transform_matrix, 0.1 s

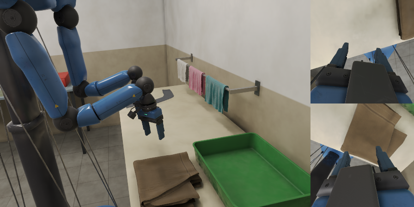R 467 -87 222, 10 3 -99, 75 -66 6, 70. L 412 147 222, 10 3 -99, -36 -93 -6, 70. Base. Camera 497 -963 702, -2 93 -36, 100 -1 -7
right matrix: 0.658 0.746 0.101 0.467 0.748 -0.663 0.025 -0.087 0.086 0.059 -0.995 0.222; gripper: 0.070
left matrix: 0.926 -0.364 0.101 0.412 -0.368 -0.929 0.026 0.147 0.085 -0.062 -0.994 0.222; gripper: 0.070
base: 0.000 0.000 0.000

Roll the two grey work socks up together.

right matrix: 0.658 0.746 0.101 0.468 0.748 -0.664 0.025 -0.087 0.085 0.059 -0.995 0.222
left matrix: 0.926 -0.364 0.101 0.412 -0.368 -0.929 0.026 0.147 0.085 -0.061 -0.995 0.222
base: -0.001 0.044 0.011
